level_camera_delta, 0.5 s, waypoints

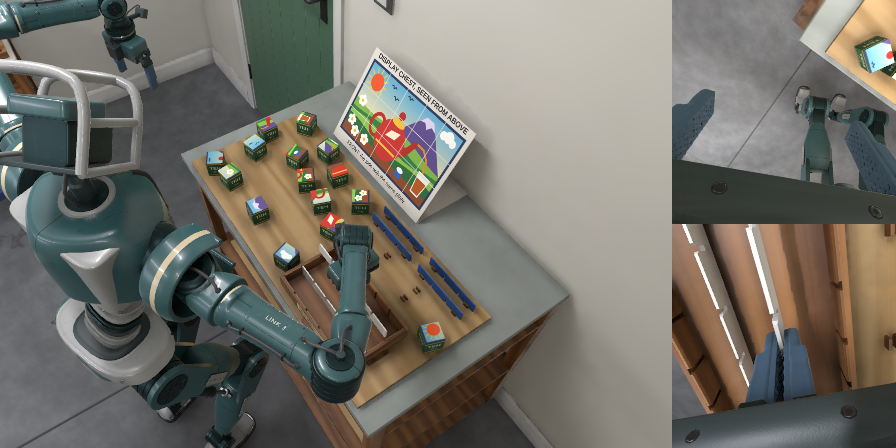R 36 1118 628, -2 100 2, 83 0 55, 3. L -519 907 1140, 0 100 0, 81 0 -59, 110. Base. Camera 2011, 0 81 59, 100 0 0

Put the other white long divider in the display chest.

R500512500500500500497 L500500500 B500500500
